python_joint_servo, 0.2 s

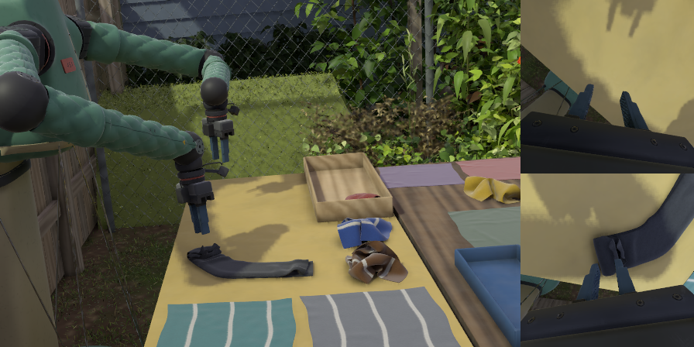R joints 79 72 -111 127 57 -72 28, 552 -396 74, 10 -14 -98, 58 -79 17, 26. L joints 69 39 -89 125 69 -89 125, 562 60 144, 0 0 -100, 63 -77 0, 45. Torso joints 787. Base. Camera 821 -2072 679, -6 96 -27, 100 4 -8
right.servo_j([1.383, 1.252, -1.936, 2.216, 0.998, -1.258, 0.482])
right.gripper.move(0.026)
left.servo_j([1.204, 0.687, -1.560, 2.184, 1.205, -1.552, 2.186])
left.gripper.move(0.045)
torso.move(0.787)
base.move(0.000, 0.000, 0.000)

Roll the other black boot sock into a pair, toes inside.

right.servo_j([1.360, 1.238, -1.943, 2.209, 0.965, -1.252, 0.503])
right.gripper.move(0.033)
